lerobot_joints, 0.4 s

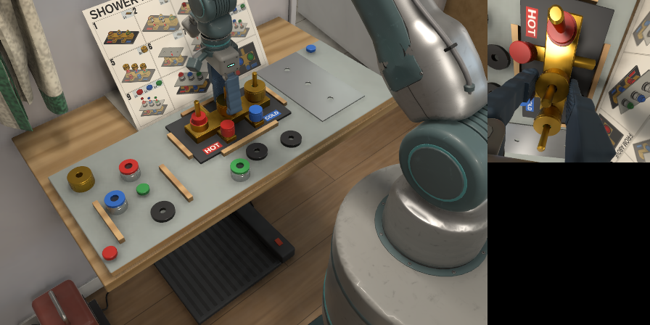R joints -3 43 99 0 37 97, 599 29 78, 0 0 -100, 100 -7 0, 51. Torso joints 185. Camera -151 469 773, 57 -38 -73, -58 -81 -4
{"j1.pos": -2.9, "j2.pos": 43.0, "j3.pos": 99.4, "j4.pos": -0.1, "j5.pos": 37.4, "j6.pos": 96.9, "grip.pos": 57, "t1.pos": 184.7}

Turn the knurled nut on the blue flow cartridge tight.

{"j1.pos": -1.1, "j2.pos": 41.6, "j3.pos": 102.5, "j4.pos": -1.1, "j5.pos": 35.7, "j6.pos": 153.1, "grip.pos": 45, "t1.pos": 184.7}
